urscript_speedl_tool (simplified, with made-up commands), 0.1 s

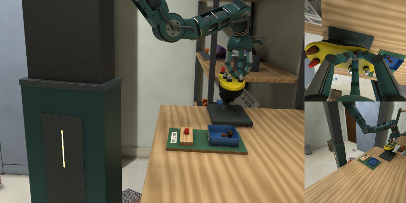R 335 202 1214, 5 100 1, -38 3 -93, 11, tips 0 -15 153, 11 7 152, -12 7 152. Base. Camera 1207, 0 25 97, 100 -1 0

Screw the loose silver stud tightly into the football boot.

speedl(in_tool([0.000, 0.000, 0.000, 0.01, 0.00, 1.91]), a=5)
rq_move(255)
set_thumb([0.000, 0.000, 0.000])
set_index([0.000, 0.000, 0.000])
set_middle([0.006, -0.003, -0.009])
set_base([0.000, 0.000, 0.00])
